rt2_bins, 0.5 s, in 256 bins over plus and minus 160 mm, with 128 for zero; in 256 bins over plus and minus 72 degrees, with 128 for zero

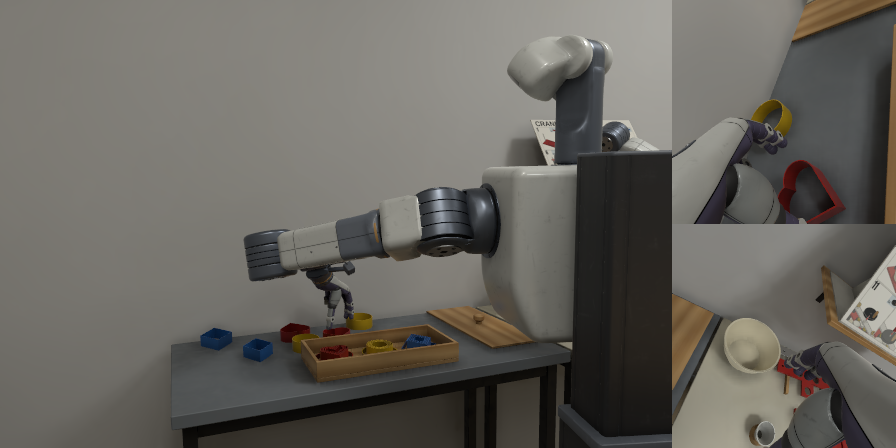R 556 -285 1141, 0 0 -100, 100 0 0, 96, tips 15 -12 123, 21 106 124, 4 106 125, -13 107 122, -28 104 102. L 604 369 863, 1 0 -100, -82 57 -1, 89, tips 15 6 125, 23 -98 126, 6 -99 126, -10 -40 66, -22 -39 60. Base. Camera -766 446 1281, 99 -5 -11, -6 -100 -3

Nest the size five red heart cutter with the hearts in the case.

0 128 128 128 128 128 128 0 128 128 128 128 128 128 128 128 128 128 128 128 128 128 128 128 129 105 128 128 128 53 128 126 128 128 132 128 128 132 128 128 128 128 128 128 128 128 128 128
